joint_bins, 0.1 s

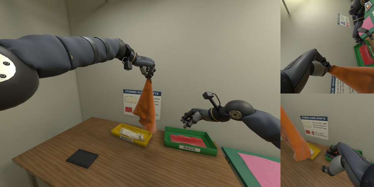R joints 87 64 -61 104 81 -62 66, 597 -235 1166, 20 61 -77, 97 -21 9, 34, tips 15 22 124, 21 71 126, 4 71 125, -13 72 121, -27 74 110. L joints 145 -1 -145 43 17 48 103, 665 -49 1402, 64 -22 -74, -8 94 -34, 0, tips 11 -42 124, 20 -46 124, 4 -53 127, -13 -47 122, -28 -49 110. Torso joints 656. Base. Head 0 12. Camera 144 1 1422, 98 0 -21, 0 -100 0

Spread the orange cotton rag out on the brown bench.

128 128 128 128 128 128 128 91 128 128 128 128 128 128 128 128 128 128 128 128 128 128 128 128 128 128 128 128 128 128 0 128 128 128 128 128 128 128 128 128 128 128 128 128 128 128 128 128 128 128 128 128
